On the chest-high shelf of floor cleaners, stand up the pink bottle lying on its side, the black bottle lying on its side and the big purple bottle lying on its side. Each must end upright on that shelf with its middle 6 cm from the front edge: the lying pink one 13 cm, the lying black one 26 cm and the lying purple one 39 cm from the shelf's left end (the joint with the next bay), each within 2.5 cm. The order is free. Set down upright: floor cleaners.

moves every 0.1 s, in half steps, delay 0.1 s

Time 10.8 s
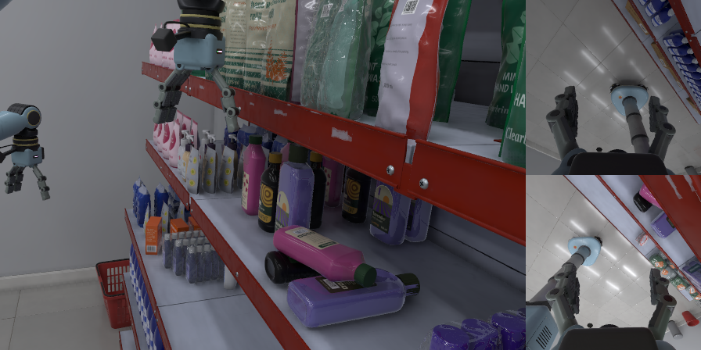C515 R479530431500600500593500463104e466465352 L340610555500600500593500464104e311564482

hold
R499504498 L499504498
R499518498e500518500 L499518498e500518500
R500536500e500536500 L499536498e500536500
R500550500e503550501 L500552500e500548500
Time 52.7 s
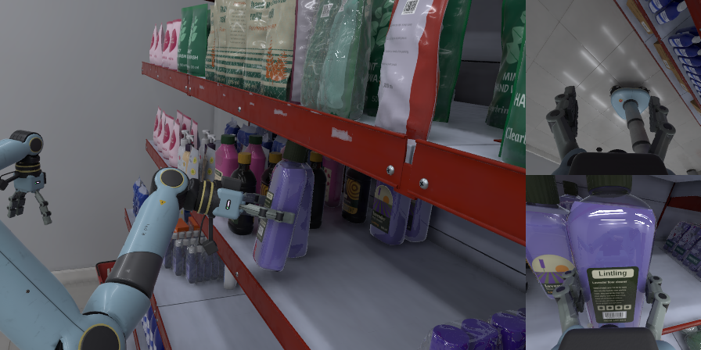C515 R519575459597516519522484404085e449601378 L340628555500600500593500464104e311583482

R468512589521468489500
R476512578516472492500
R482506559513476495500
R487504543510482497500
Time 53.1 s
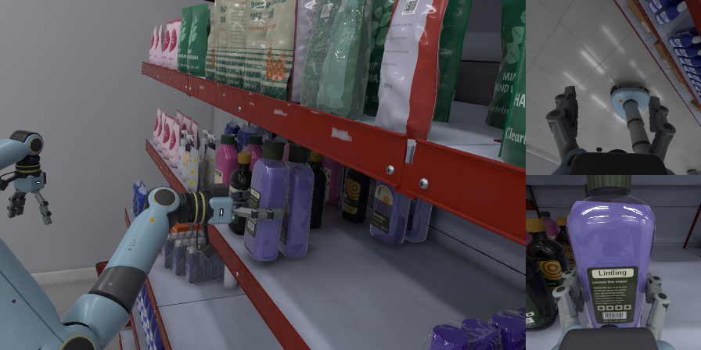C515 R512578476591503541541497409085e439607382 L340628556500600500593500464104e311583482

R492500523
R498498508502496499500
hold
R499494498
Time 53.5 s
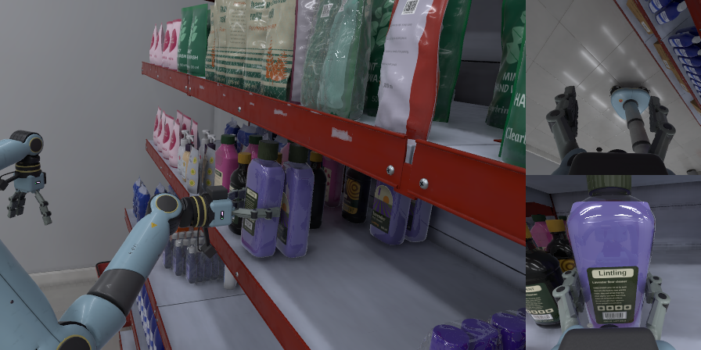C515 R511579482588500548548500412085e438608384 L340628556500600500593500464104e311583482

hold
R497496499
R497502499
R499506498
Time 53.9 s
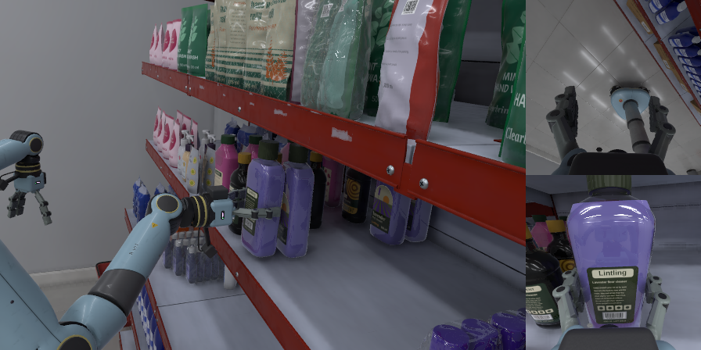C515 R511579482588500548548500412085e438608384 L340628556500600500593500464104e311583482

R499508498
R498508496
R496510497
R499496498
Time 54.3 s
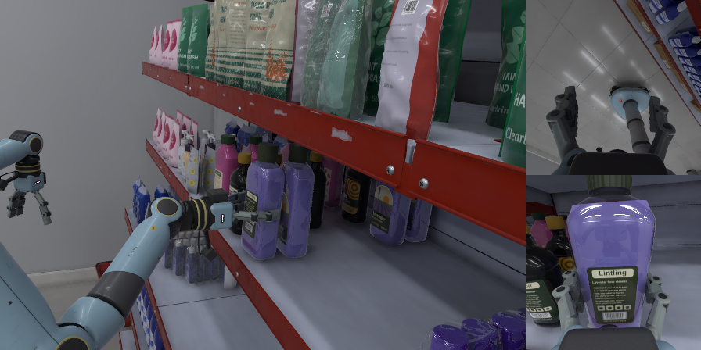C515 R511580482587499548548500413085e437608383 L340628556500600500593500464104e311583482

hold
hold
R500494500
hold
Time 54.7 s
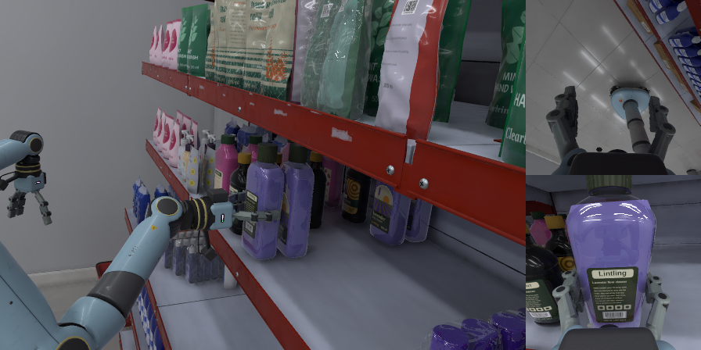C515 R511581482588500548548500412085e437608383 L340628556500600500593500464104e311583482

hold
R499496498500500500514
hold
hold
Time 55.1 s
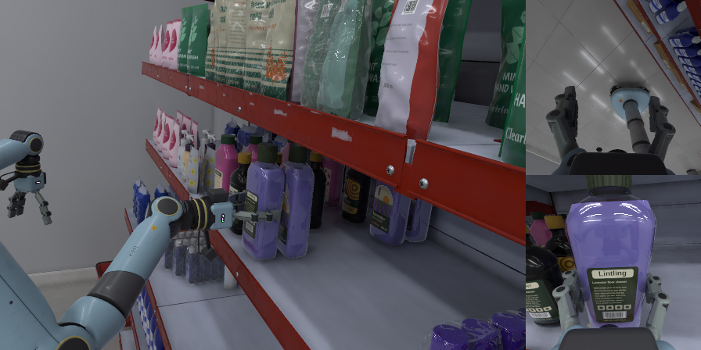C515 R511580482588500548548500412086e437608383 L340628556500600500593500464104e311583482

hold
R490504494
R472502485
R449498473
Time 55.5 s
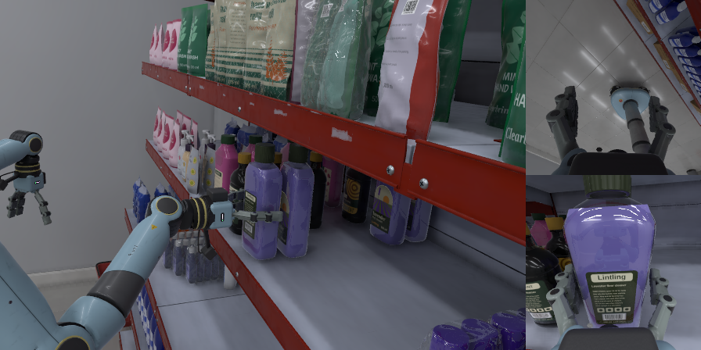C515 R510580482588500548548500412104e437608383 L340628556500600500593500464104e311583482

R429496461500502500500
R414492453
R407482448
R412474449
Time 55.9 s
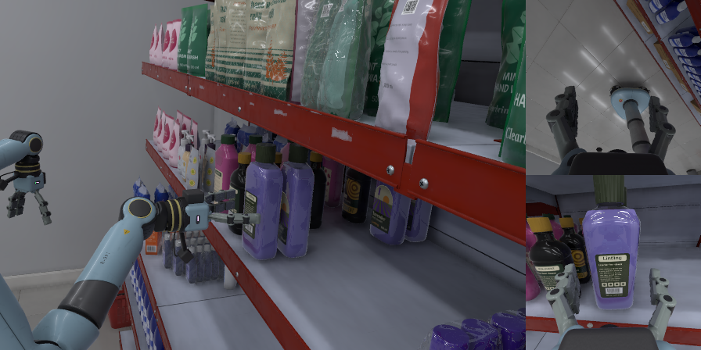C515 R497580475588500548548500412104e428613377 L340628555500600500593500464104e311583482

R426470458
R448476471
R475486486502500499500
hold
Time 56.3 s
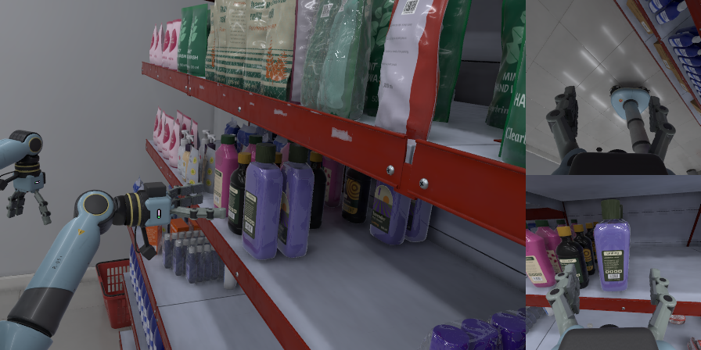C515 R482574466588500548548500412104e414617374 L340628555500600500593500464104e311583482

hold
hold
hold
hold
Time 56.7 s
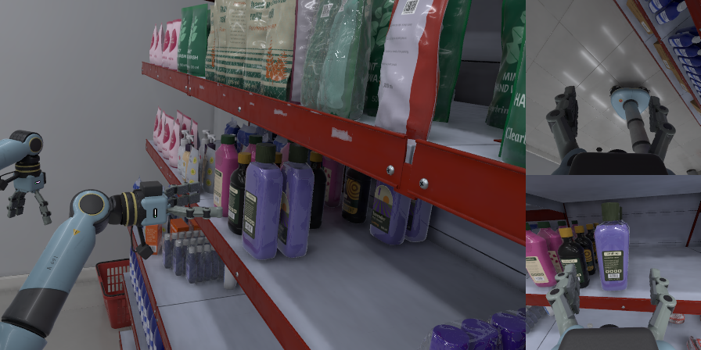C515 R481574466588500548548500412104e413617373 L340628555500600500593500464104e311583482

hold
hold
hold
hold
